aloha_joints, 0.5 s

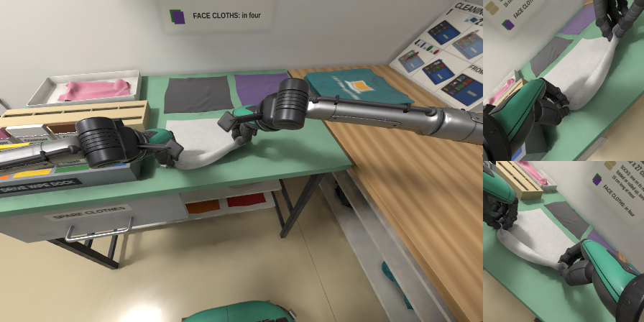R joints 94 53 -90 120 47 -61 64, 534 -88 859, 8 8 -99, 96 25 10, 0, tips 16 47 121, 22 59 126, 4 56 124, -12 52 122, -28 54 109. L joints 95 54 -98 120 42 -56 68, 527 98 817, 7 -7 -100, -96 26 -9, 0, tips 15 -44 122, 21 -57 125, 4 -55 124, -13 -52 122, -27 -54 109. Torso joints 178. Base. Head -10 38. Camera 174 -15 1217, 63 -14 -76, -17 -98 4
[1.653, 0.935, -1.702, 2.088, 0.735, -0.984, 1.180, 0.00, 0.015, -0.044, 0.122, 0.021, -0.057, 0.125, 0.004, -0.055, 0.124, -0.013, -0.052, 0.122, -0.027, -0.054, 0.109, 1.640, 0.919, -1.562, 2.093, 0.823, -1.072, 1.111, 0.00, 0.016, 0.047, 0.121, 0.022, 0.059, 0.126, 0.004, 0.056, 0.124, -0.012, 0.052, 0.122, -0.028, 0.054, 0.109, 0.178, 0.000, 0.000, 0.000, -0.174, 0.665]

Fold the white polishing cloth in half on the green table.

[1.727, 0.949, -1.680, 2.098, 0.832, -1.010, 1.132, 0.00, 0.018, -0.067, 0.110, 0.020, -0.042, 0.119, 0.005, -0.048, 0.121, -0.013, -0.052, 0.122, -0.027, -0.054, 0.109, 1.636, 0.918, -1.564, 2.091, 0.820, -1.069, 1.112, 0.00, 0.018, 0.066, 0.111, 0.020, 0.041, 0.119, 0.005, 0.049, 0.121, -0.012, 0.053, 0.122, -0.028, 0.054, 0.109, 0.180, 0.000, 0.000, 0.000, -0.176, 0.665]
